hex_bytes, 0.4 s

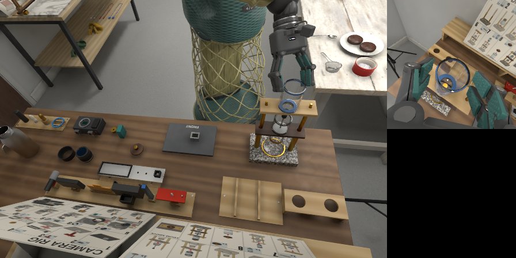R 229 484 475, 12 72 -69, -98 0 -18, 72. Camera 846, -9 81 57, 99 11 0

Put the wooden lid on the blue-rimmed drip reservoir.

6EBAA25CE6FA7D69135B1
